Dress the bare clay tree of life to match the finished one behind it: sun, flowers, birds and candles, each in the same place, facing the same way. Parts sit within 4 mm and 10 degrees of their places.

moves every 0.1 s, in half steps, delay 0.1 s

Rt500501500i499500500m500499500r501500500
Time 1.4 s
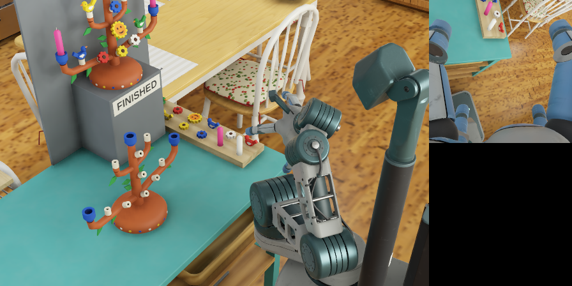C538 R541729555484568572599511511160t500407658i593500658m500593658r407500658e554736462

R483500503t500505500i495500500m500495500r505500500
R458502508
R437502510501494496500t500504500i496500500m500496500r504500500
R427502510501486488500t500504500i496500500m500496500r504500500e501440467
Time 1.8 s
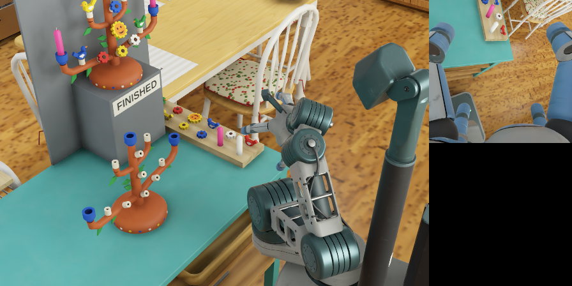C538 R533729557485568572599509512157t500412658i588500658m500588658r412500658e554731458

R433502509503476482500t500504500i496500500m500496500r504500500
R442502506502470480500t500504500i496500500m500496500r504500500
R451500508500468478500t500504500i496500500m500496500r504500500
R455500508500466478500t500504500i496500500m500496500r504500500
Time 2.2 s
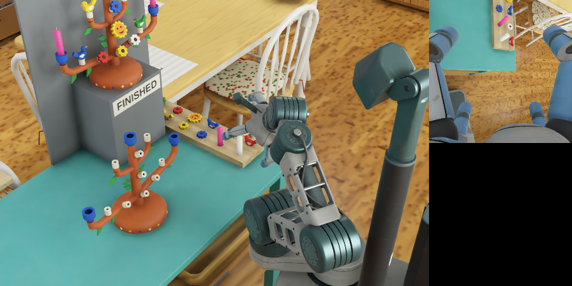C538 R521729559482571568595495530147t500417658i583500658m500583658r417500658e552720456

R459500506500464478500t500504500i496500500m500496500r504500500
R462500505502464480500t500504499i497500499m500497499r503500499
R462500505502466480500t500504499i497500499m500497499r503500499
R462500505502466480500t500504500i496500500m500496500r504500500
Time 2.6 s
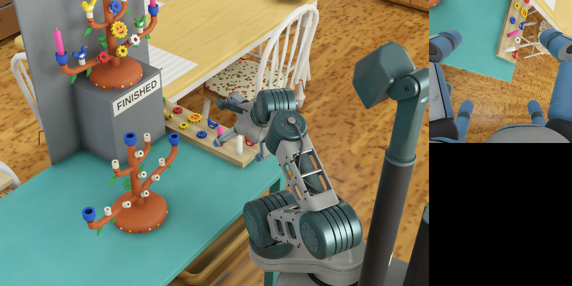C538 R513730560477574564582480553137t500422657i579500657m500579657r421500657e552714459

R465500505501466481500t500506500i495500500m500495500r505500500
R467498506501464481500t500506500i495500500m500495500r505500500
R467500506501464481500t500505500i495500500m500495500r505500500
R465500505503466482500t500506500i495500500m500495500r505500500
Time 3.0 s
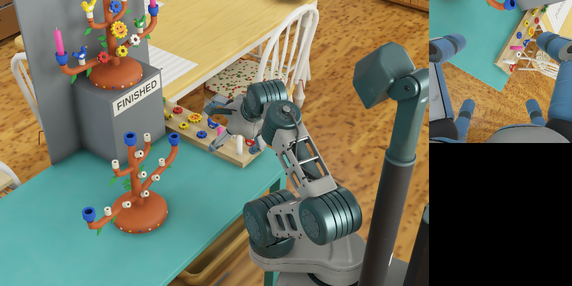C538 R505730561473577558562468572126t500429657i574500657m500574657r426500657e553710465

R465500505501466484500t500506500i495500500m500495500r505500500
R465500505501464484500t500505500i495500500m500495500r505500500
R467500506501464484500t500506500i495500500m500495500r505500500
R467500506501464484500t500506500i495500500m500495500r505500500
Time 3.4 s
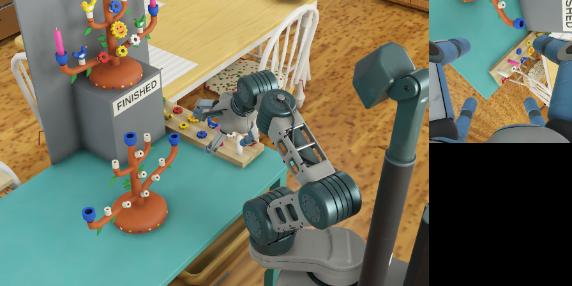C538 R498730562469580551537461584114t500436657i568500657m500568657r432500657e553706472

R464500507503464485500t500505500i495500500m500495500r505500500
R463502508503464485500t500505500i495500500m500495500r505500500
R461502507503464485500t500505500i495500500m500495500r505500500
R462502510502462487500t500505500i495500500m500495500r505500500
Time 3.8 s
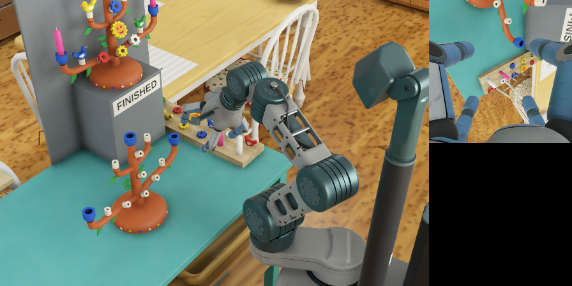C538 R490730563466583544509457590101t500442657i563500657m500563657r437500657e552701480

R460502512502462489500t500505500i495500500m500495500r505500500
R458504512501464491500t500505500i495500500m500495500r505500500
R458504508502468494500t500505500i495500500m500495500r505500500
R465502508501476496500t500505500i495500500m500495500r505500500
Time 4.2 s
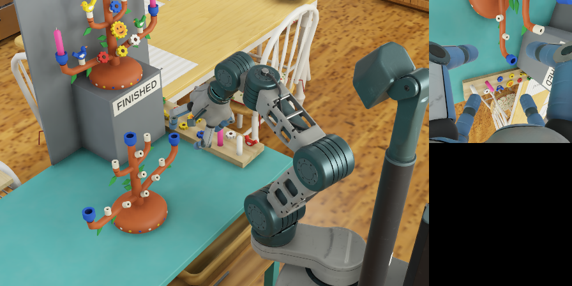C538 R481731565462586535482456588090t500448657i557500657m500557657r443500657e552697491

R479502505501486498500t500505500i495500500m500495500r505500500
Rt500505500i495500500m500495500r505500500
Rt500505500i495500500m500495500r505500500
Rt500505500i495500500m500495500r505500500
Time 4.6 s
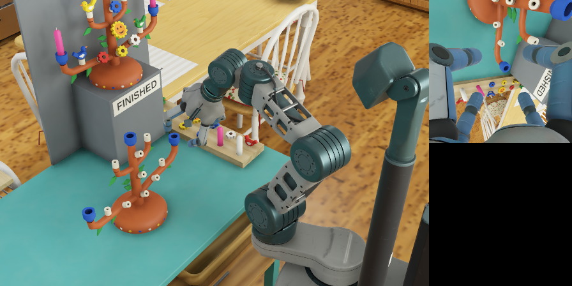C538 R479731566461586533476455586079t500454657i552500657m500552657r448500657e551696494

Rt500505500i495500500m500495500r505500500
Rt500505500i495500500m500495500r505500500
Rt500505500i495500500m500495500r505500500
Rt500505500i495500500m500495500r505500500
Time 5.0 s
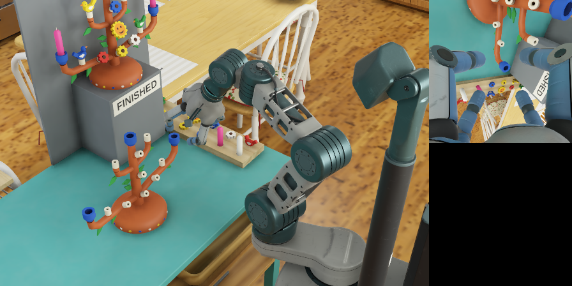C538 R479731566461586533476455586067t500460657i546500658m500546658r454500658e551697494

R500498500t500505500i495500500m500495500r505500500
R500488500t500505500i495500500m500495500r505500500e496490499
R500470500t500505500i495500500m500495500r505500500e496472499
R500458500t500505500i495500500m500495500r505500500e497458501
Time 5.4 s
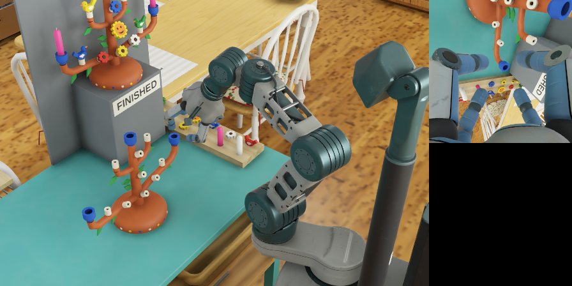C538 R478728566461586533476455586055t500467657i541500658m500541658r459500658e551694494

R500454500t500505500i495500500m500495500r505500500e499454502
R500458500t500505500i495500500m500495500r505500500e499456502
R500470500t500505500i495500500m500495500r505500500e500466500
R500486500t500505500i495500500m500495500r505500500e500482500
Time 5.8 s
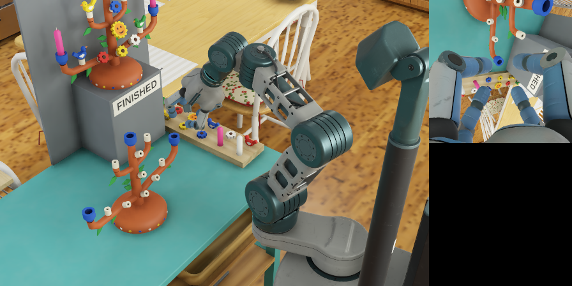C538 R479719566461586533476456586043t500473657i535500657m500535657r465500657e551685494

Rt500505500i495500500m500495500r505500500
Rt500505500i495500500m500495500r505500500
Rt500505500i495500500m500495500r505500500
Rt500505500i495500500m500495500r505500500
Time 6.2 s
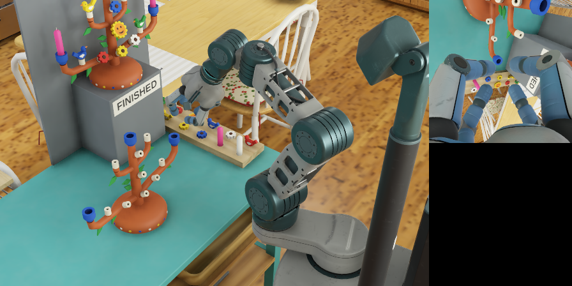C538 R478719566461586533476456586031t500479657i529500657m500529657r471500657e551685494

Rt500505500i495500500m500495500r505500500
Rt500505500i495500500m500495500r505500500
Rt500505500i495500500m500495500r505500500
Rt500505500i495500500m500495500r505500500
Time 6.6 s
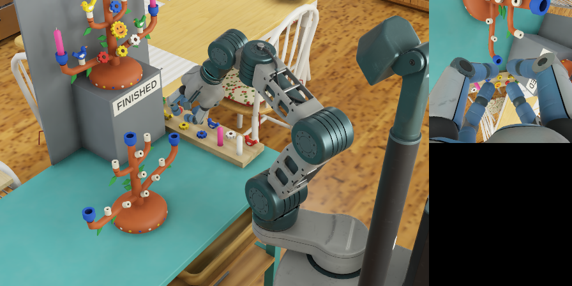C538 R478719566461586533476455586020t500485657i524500657m500524657r476500657e551685494

Rt500505500i495500500m500495500r505500500 B500500496
Rt500505500i495500500m500495500r505500500 B500500490
Rt500505500i495500500m500495500r505500500 B500500483
Rt500505500i495500500m500495500r505500500 B500500477
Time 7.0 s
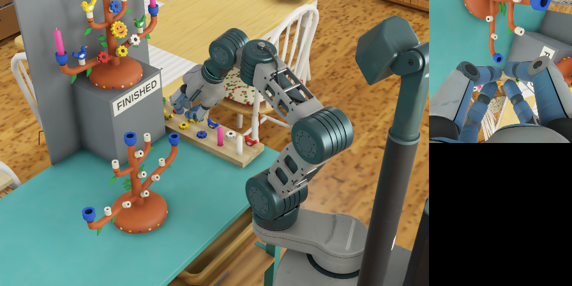C538 R480719568462586534478455587008t500491658i518500658m500518658r482500658e551685495

R502500501i495500500m500495500r505500500 B500500471
Ri495500500m500495500r505500500 B500500466
R501500503i494500500m500495500r506500500 B500500461
Ri493500499m500495500r507500499 B500500456
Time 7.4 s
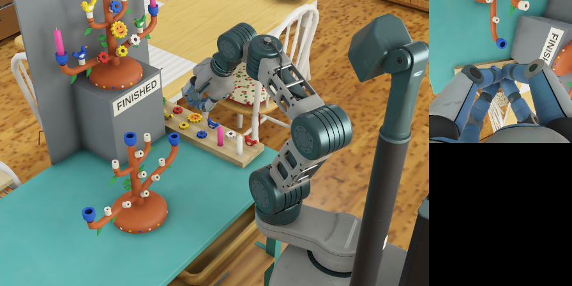C538 R488719579465586538487455589000t500493658i515500659m500512658r485500659e551685498

Ri493500499m500495500r508500499 B500500450
R502500501i492500498m500494499r508500498 B500500446
Rt500505498i492500496m500495497r508500496 B500500441
Rt500505497i491500495m500494496r509500495 B500500437
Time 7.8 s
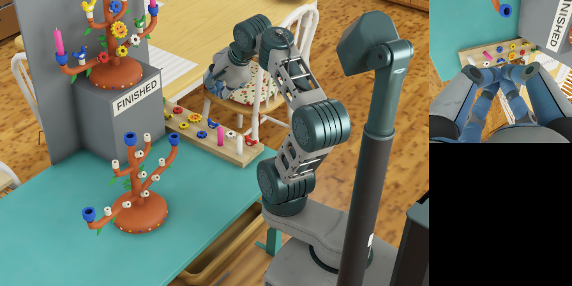C538 R503719594472586543502455589000t500493659i513500660m500510659r487500660e551685504

Ri491500495r509500495 B500500433
Rm500494497 B500500430
Ri492500496r508500496 B500500427
Rt500504498 B500500424
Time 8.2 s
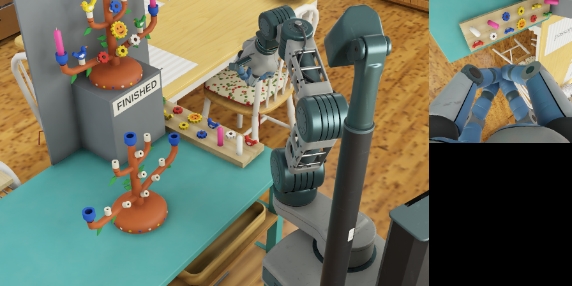C538 R526719609482586548521455587000t500493658i513500659m500510658r487500659e554685511

B500500421
B500500419
B500500418
Ri493500496r507500496 B500500417
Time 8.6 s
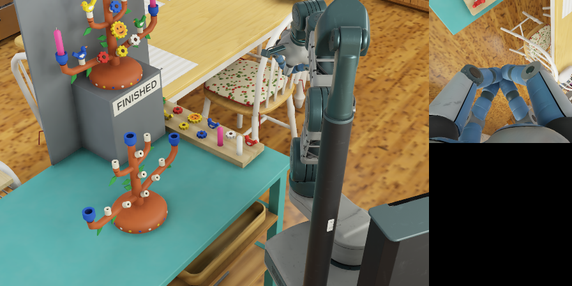C538 R555719620494586551542455579000t500493658i513500659m500510658r487500659e558685518

Rt500503498 B500500416
B500500415
B500500416
B500500417
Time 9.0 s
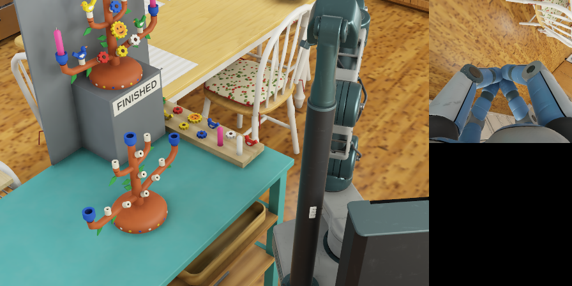C538 R588719623508586551561455566000t500493658i513500659m500510658r487500659e565685524

Rr507500496 B500500418
Ri493500496 B500500419
Rt500503498 B500500422
Ri494500497r506500497 B500500424
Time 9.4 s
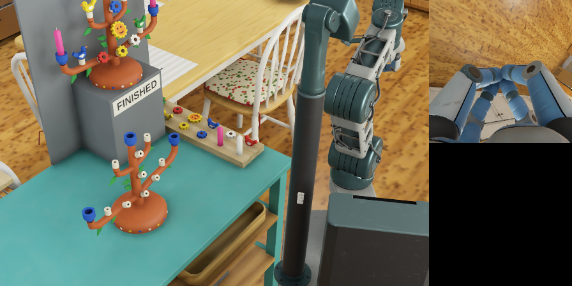C538 R619719619520586548575456549000t500493658i513500658m500510658r487500658e572685528

Ri494500497 B500500427
B500500430
B500500435
B500500439
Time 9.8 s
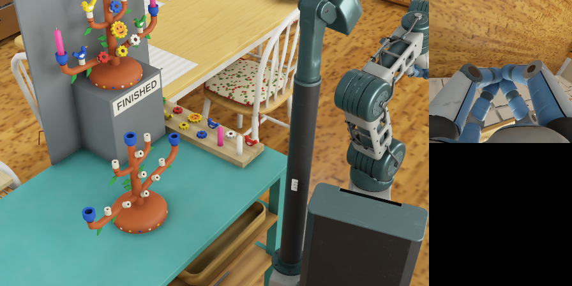C538 R644719608530586542584456531000t500493657i513500658m500509658r487500658e579685530

Rt500502498 B500500443
B500500447
B500500452
B500500458
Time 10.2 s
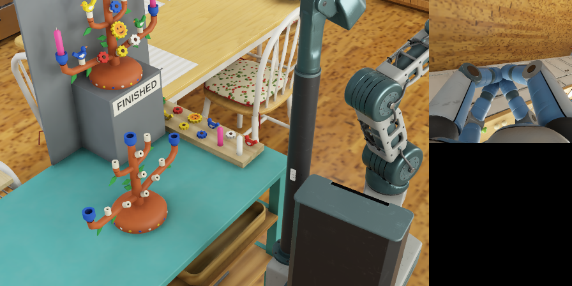C538 R662719597536586537588455517000t500492657i513500658m500509658r487500658e585685531

B500500463
Ri495500497r505500497 B500500469
B500500475
R499500502 B500500481
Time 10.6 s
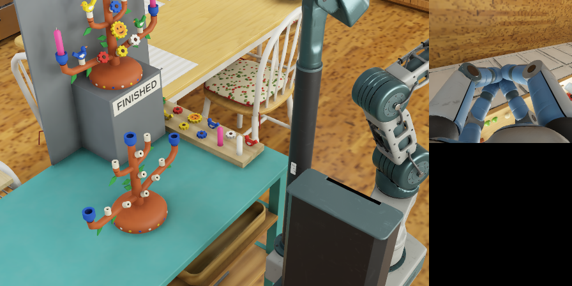C538 R672719589540586533589455508000t500492657i514500658m500509657r486500658e588685530

B500500486
R497500501 B500500492
B503500497
B513500500
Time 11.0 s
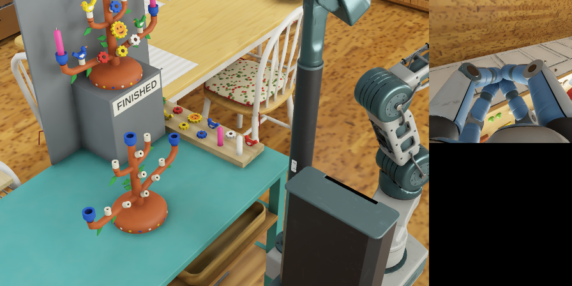C538 R674719586541586532589455506000t500492657i514500658m500509657r486500658e589685531

B526500501
B532500501
B527500500
B513500500
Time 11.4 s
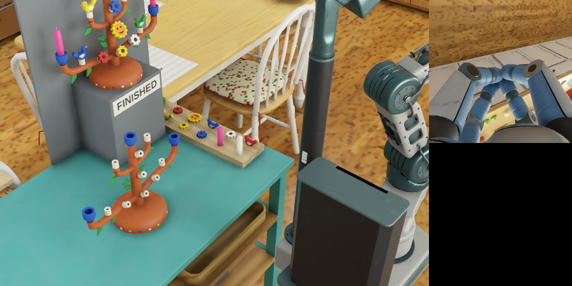C538 R682719596541586532589456506000t500492657i514500658m500509657r486500658e597685540

B503500504
B501500509
R502500501 B502500516
B503500523
